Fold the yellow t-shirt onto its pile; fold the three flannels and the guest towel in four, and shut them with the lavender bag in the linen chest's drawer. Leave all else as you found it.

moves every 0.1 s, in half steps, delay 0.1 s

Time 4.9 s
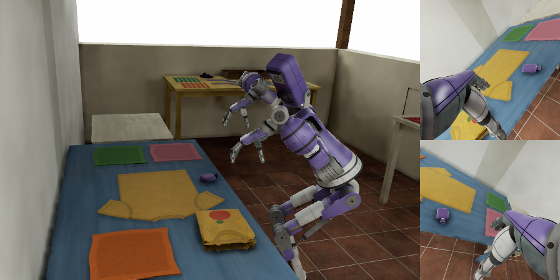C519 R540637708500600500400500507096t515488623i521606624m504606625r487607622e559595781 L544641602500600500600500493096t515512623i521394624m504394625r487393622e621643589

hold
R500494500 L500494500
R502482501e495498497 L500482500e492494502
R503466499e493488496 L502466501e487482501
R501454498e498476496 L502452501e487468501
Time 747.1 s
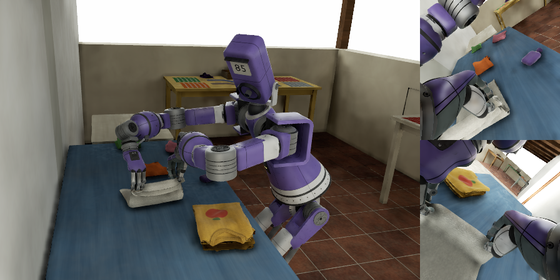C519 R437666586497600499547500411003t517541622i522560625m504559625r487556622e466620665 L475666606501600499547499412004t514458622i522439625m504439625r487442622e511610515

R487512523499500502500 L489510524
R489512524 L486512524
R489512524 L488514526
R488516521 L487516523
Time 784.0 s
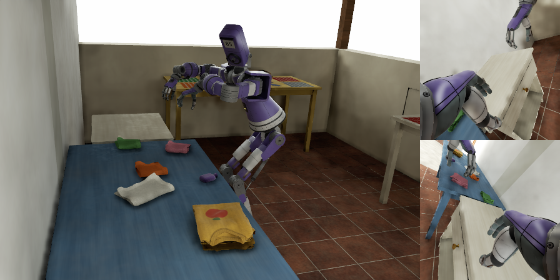C519 R440651901485599494458488410050t515514624i521579625m504580625r487579622e508610978 L473646831487599504594514469060t515491624i521416626m504416625r488415622e533605751

R536536486511490519500t500508500i500495500m500497500
R535536487511488519500t500498500i500501500m500499500
R533538486511488519500t500498500
R532538485510490521500
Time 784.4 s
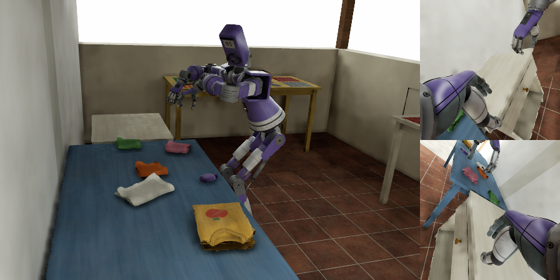C519 R448660898469595501468491406044t515518624i521576625m504577625r487578622e512610981 L473646831487599504594514469060t515491624i521416626m504416625r488415622e533605751

R530538487510490521500
R528540487510488521500
R523540487509488523500
R522540486508488524500
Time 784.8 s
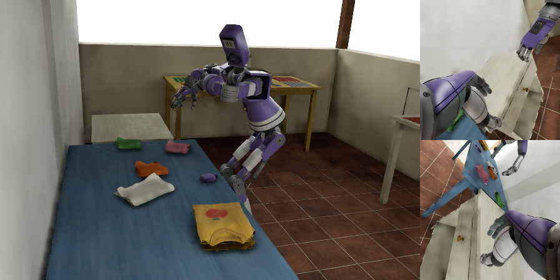C519 R453668895454589505477493403046t515516624i521577625m504577625r487578622e513612981 L473646830487599504594514469060t515491624i521416626m504416625r488415622e533605751

R518540488508488524500
R516542487506488523500
R513540487506488523500
R512540489506488523500
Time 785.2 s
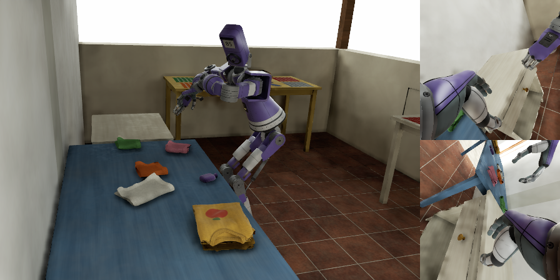C519 R456676893439579504486495401046t515516624i521577625m504577625r487578622e513615981 L473646830487599504594514469060t515491624i521416626m504416625r488415622e533605751

R511542488505486525500
R511542488505486525500
R509542489505486525500
R509544489503486524500
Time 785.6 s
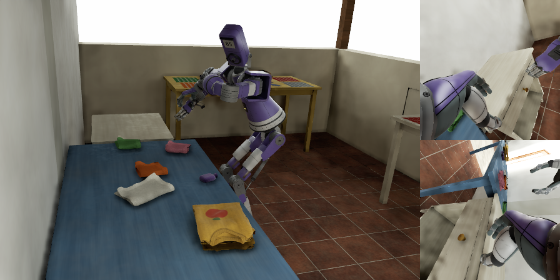C519 R458685890426567501497497400046t515516624i521577625m504577625r487578622e512621979 L473646830487599504594514469060t515491624i521416626m504416625r488415622e533605751

R509542489503486524500
R509542489502488526500
R507544490501488524500e498536489
R507544490501486524500e496534488
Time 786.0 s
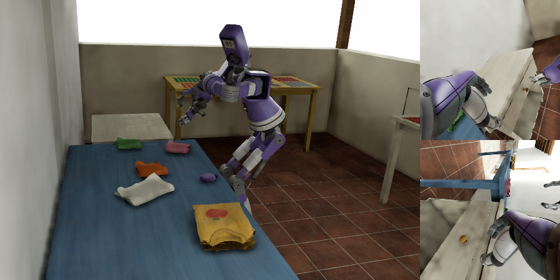C519 R459692888417555495505499400046t515516624i521577625m504577625r487578622e512626978 L473646831487599504594514469060t515491624i521416626m504416625r488415622e533605751

R507546490499486526500
R507550493498488525500
R506550492498488525500
R501550491497488527500
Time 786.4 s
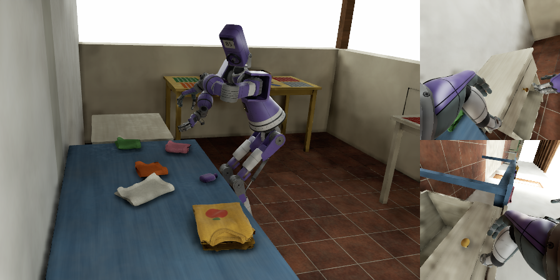C519 R460703885408537486515500401046t515516624i521577625m504577625r487578622e512637974 L473646831487599504594514469060t515491624i521416626m504416625r488415622e533605751

R492552487495490526500
R481554485495490526500
R468554483496490524500
R461548483496492521500
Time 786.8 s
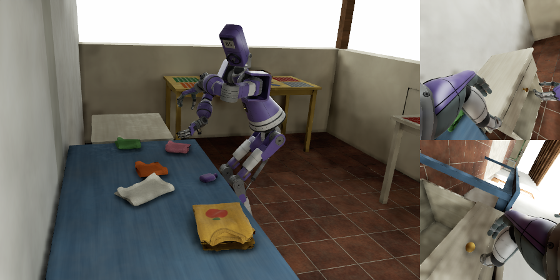C519 R457714882405520478523500403046t515516624i521577625m504577625r487578622e511649967 L473646830487599504594514469060t515491624i521416626m504416625r488415622e533605751

R462538485496494517500
R472530488498496511500
R484514494
R497504498499500502500
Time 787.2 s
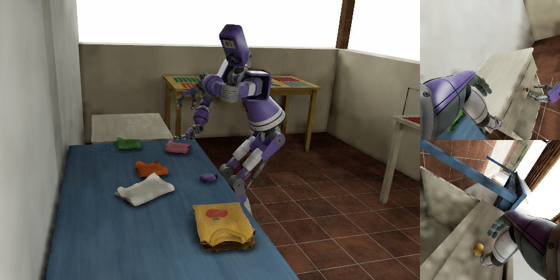C519 R450720879404511474526500403046t515516624i521577625m504577625r487578622e508655959 L472646830487599504594514469060t515491624i521416626m504416625r488415622e533605751

hold
hold
R497500501
R494502501
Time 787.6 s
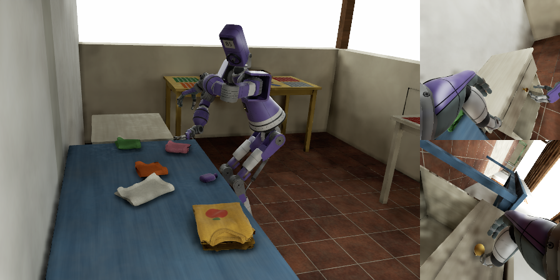C519 R451720879404510474526500403046t515516624i521577625m504577625r487578622e508655959 L473646831487599504594514469060t515491624i521416626m504416625r488415622e533605751

R491502499
R489502498
R488502497
R488504497
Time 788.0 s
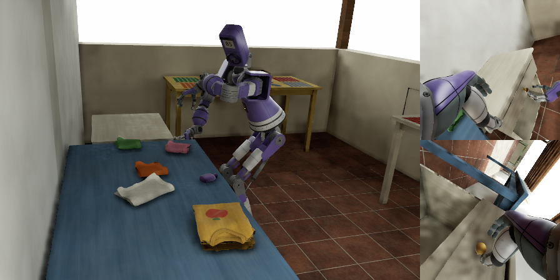C519 R448720879404510474526500403046t515516624i521577625m504577625r487578622e507656958 L473646830487599504594514469060t515491624i521416626m504416625r488415622e533605751

R489504498501502498500
R489504498
R489502498
R489502498
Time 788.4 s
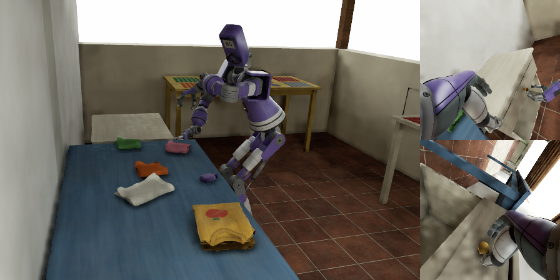C519 R446721879404511475525500403046t515516624i521577625m504577625r487578622e507656957 L473646830487599504594514469060t515491624i521416626m504416625r488415622e533605751

R489502498
R489504498
R488504497
R488502497
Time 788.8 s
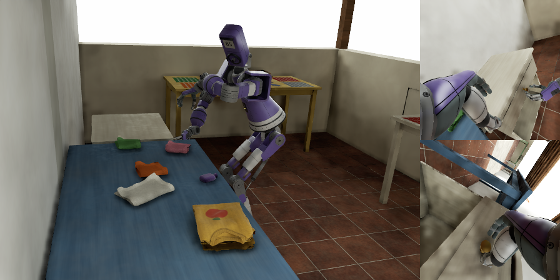C519 R444722878404511475525500403046t515516624i521577625m504577625r487578622e506657956 L473646831487599504594514469060t515491624i521416626m504416625r488415622e533605751

R489502498
R489502498
R488500497
R488500497
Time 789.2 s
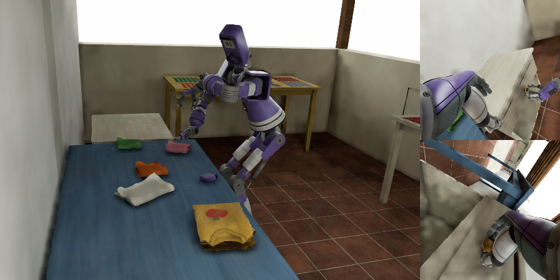C519 R441722878404511475525500403046t515516624i521577625m504577625r487578622e504657954 L473646830487599504594514469060t515491624i521416626m504416625r488415622e533605751

R489500498
R489502498
R488500497
R489500495
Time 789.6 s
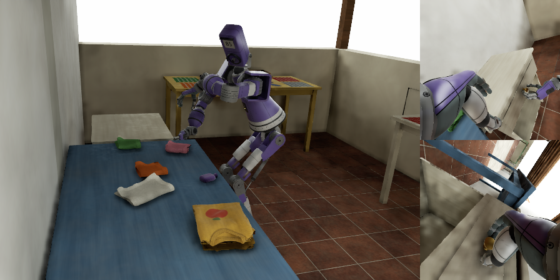C519 R439722877404511475525500403046t515516624i521577625m504577625r487578622e503657953 L473646831487599504594514469060t515491624i521416626m504416625r488415622e533605751

R489500498
R491500499
R494500498
R496500499
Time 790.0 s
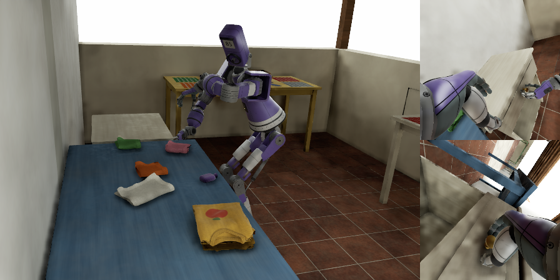C519 R437722877404511475525500403046t515516624i521577625m504577625r487578622e503657952 L473646831487599504594514469060t515491624i521416626m504416625r488415622e533605751

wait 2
R500500500t500501500i500499500m500499500r500498500
Rt500504500r500495500
R502500501t501515498i500493500m500497500
Rt502527494i500486498m500493499
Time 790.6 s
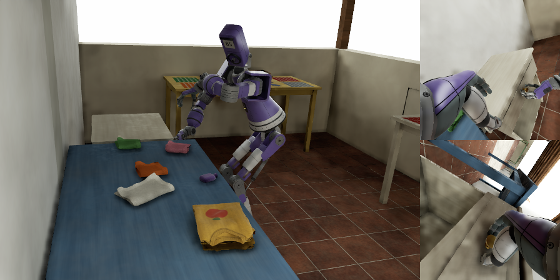C519 R437722876404511475525500403043t515519624i521576625m504576625r487575622e503657952 L473646830487599504594514469060t515491624i521416626m504416625r488415622e533605751

Rt503533489i499480496m500489498
Rt502523492m500489498r500496500
R503500495t501515495m500492499r500492500
Rt498483505i501509503m500503502r500497500
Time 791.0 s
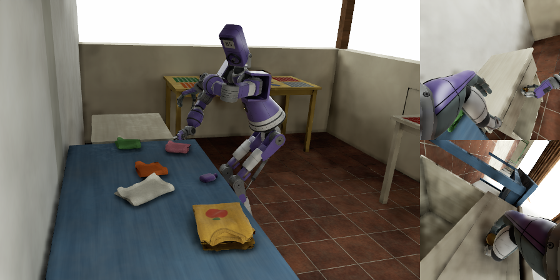C519 R436722877404511475525500403009t516539620i520561623m504565623r487571622e502657952 L472646831487599504594513468060t515491624i521416626m504416625r488415622e533605751

Rt499490504i501506503m500503502r500498500
Rt500503500i500500501m500501501r500496500
Rt500498500i500499500m500499500r500499500
Rm500499500
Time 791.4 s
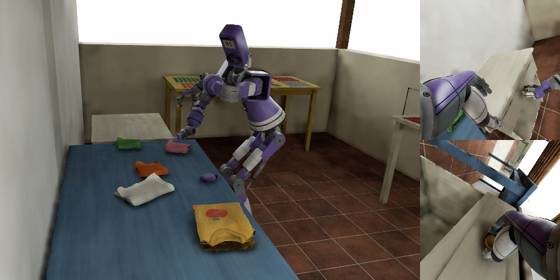C519 R437722876404511475525500403018t515532624i521565625m504567625r487565622e503657952 L473646830487599504594514469060t515491624i521416626m504416625r488415622e533605751

Rt500497501i500499501m500499501r500499500
Rt500502500i500499500m499500500
Rt501514497i500493498m500497499
Rt500503499i500497499m500499499
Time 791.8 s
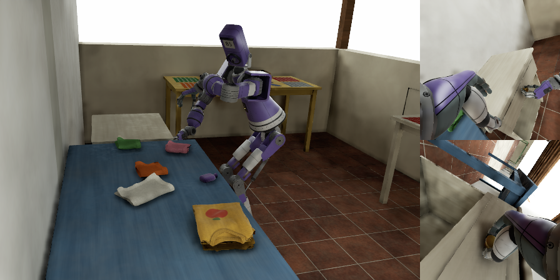C519 R437722876404511475525500403019t515530624i521564625m504566625r487564622e503657952 L473646830487599504594514469060t515491624i521416626m504416625r488415622e533605751

Rt501510497i500493498m500496499r500494500
Rt502519493i500489497m500494499
Rt504529487i499483494m500491497
Rt503527487
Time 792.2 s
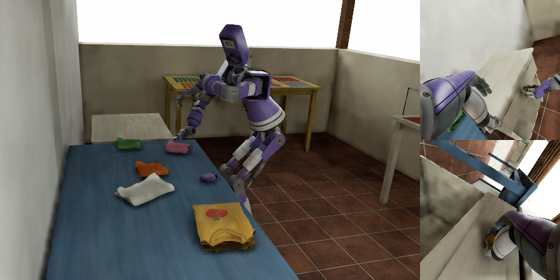C519 R437722877404511475525500403009t516536623i521558624m504562624r487559622e503657952 L472646831487599504594514469060t515491624i521416626m504416625r488415622e533605751

Rt503528487i499485494m501492497r500499500
hold
hold
hold
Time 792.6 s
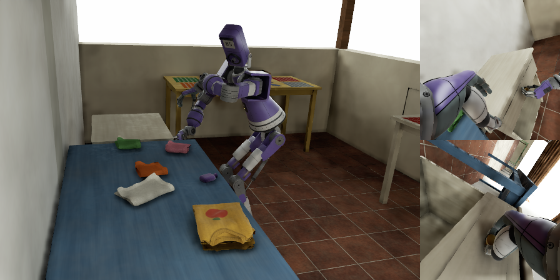C519 R437722877404511474526500403008t516536623i521558624m504562624r487558622e502657952 L472646831487599504594514469060t515491624i521416626m504416625r488415622e533605751

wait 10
R504500498
R508500498
R512500501
R516500501
R521500502
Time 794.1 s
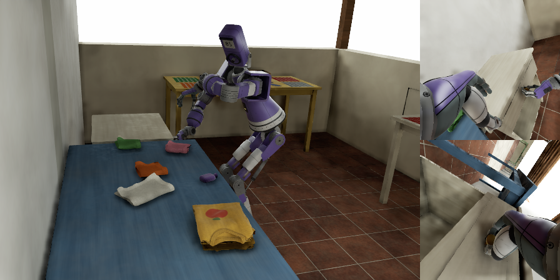C519 R437722877404511474526500403008t516536623i521558624m504561624r487558622e502657952 L472646830487599504594513469060t515491624i521416626m504416625r488415622e533605751

R525500502
R525500502
R523500501
R523500501
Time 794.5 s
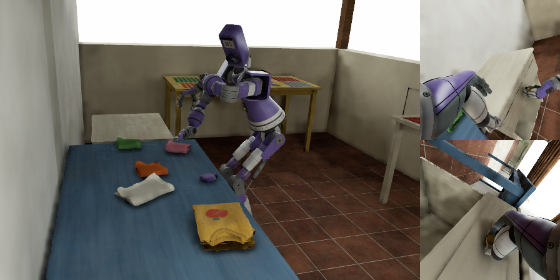C519 R439722878404511475525500403008t516536623i521558624m505561624r487558622e504657954 L472646831487599504594513469060t515491624i521416626m504416625r488415622e533605751

R523500501
R525500502
R525500502
R523500501
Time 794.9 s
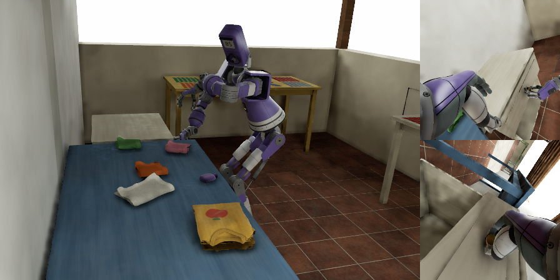C519 R442722878404511475525500403008t516536623i521558624m505561624r487558622e505657955 L472646831487599504594513469060t515491624i521416626m504416625r488415622e533605751

R523500501
R523500501
R523500501
R525500502500502500500
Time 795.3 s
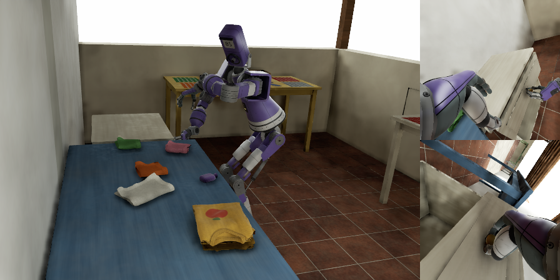C519 R444722879404511475525500403008t516536623i521558624m505561624r487558622e506657956 L472646831487599504594513469060t515491624i521416626m504416625r488415622e533605751

R525500502
R525500502
R523500501
R522500500
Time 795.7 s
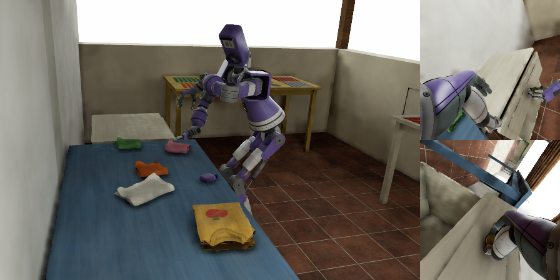C519 R446722880404510475525500403009t516536623i521558624m505561624r487558622e507657957 L472646830487599504594513469060t515491624i521416626m504416625r488415622e533605751

R519500501
hold
hold
hold
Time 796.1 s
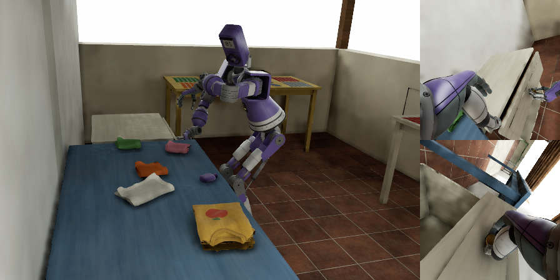C519 R447722880404510475525500403009t516536623i521558624m505561624r487558622e508657957 L472646831487599504594513469060t515491624i521416626m504416625r488415622e533605751

R516500498
R522500500
R529500503
R537500505
R542500506
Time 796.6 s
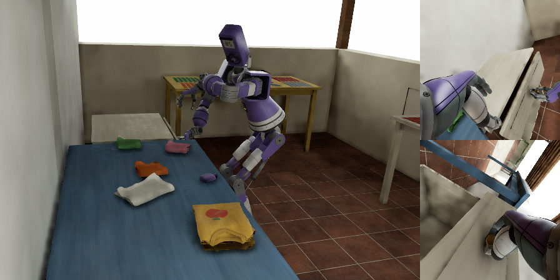C519 R450722880404510475525500403009t516536623i521558624m505561624r487558622e508656958 L472646831487599504594513469060t515491624i521416626m504416625r488415622e533605751

R546500507
R548500508
R548500508
R548500508
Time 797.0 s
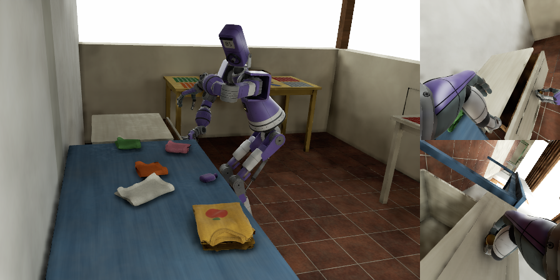C519 R457722882404510475525500403009t516536623i521558624m505561624r487558622e511656961 L472646831487599504594513469060t515491624i521416626m504416625r488415622e533605751

R549500509
R549500509
R550500507
R549500506501500498500
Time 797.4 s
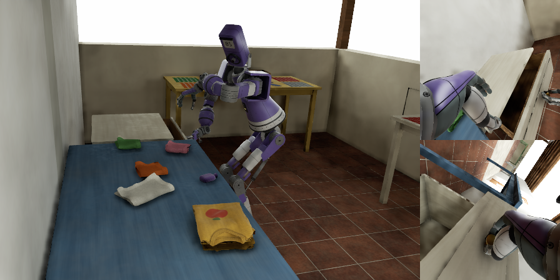C519 R464722884404510475525500403008t516536623i521558624m505561624r487558622e514655963 L472646831487599504594513469060t515491624i521416626m504416625r488415622e533605751

R548500508
R550500507
R550500507
R550500507
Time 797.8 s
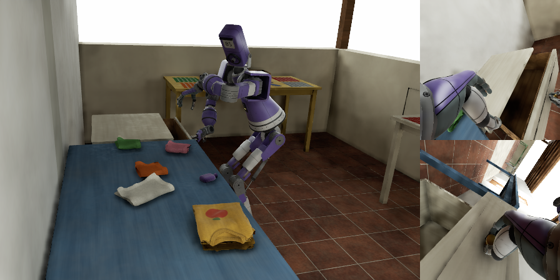C519 R472722887404510475525501403008t516536623i521558624m505561624r487558622e518654966 L472646831487599504594513469060t515491624i521416626m504416625r488415622e533605751

R550498507
R549498506
R544498505498500499500
R540498505
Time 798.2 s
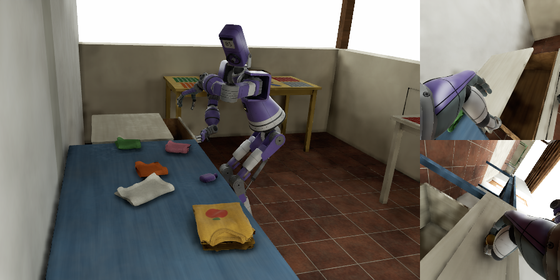C519 R478722888404510475525501403008t516536623i521558624m505561624r487558622e520654967 L472646831487599504594513469060t515491624i521416626m504416625r488415622e533605751

R535498502
R526498501
hold
hold
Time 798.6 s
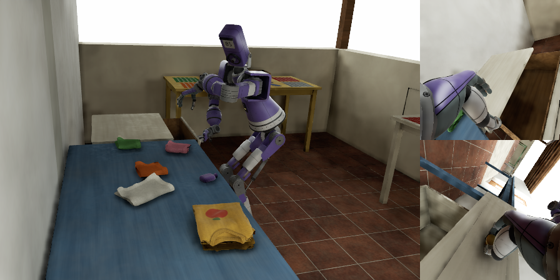C519 R482722889404510475526500403008t516536623i521558624m505561624r487558622e521654968 L472646831487599504594513469060t515491624i521416626m504416625r488415622e533605751

hold
R517498497
R520498499
R524498499
R526498501501498498500
R526498501
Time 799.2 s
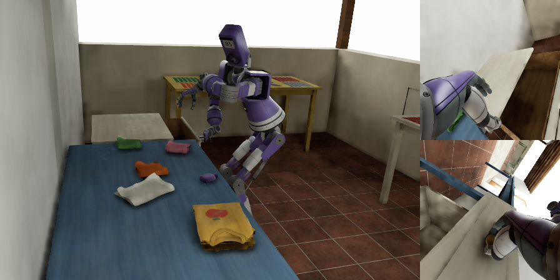C519 R483722890404510475526500403008t516536623i521558624m505561623r487558622e522654969 L472646831487599504594513469060t515491624i521416626m504416625r488415622e533605751

R526498501
R526498501
R526498501
R526498501
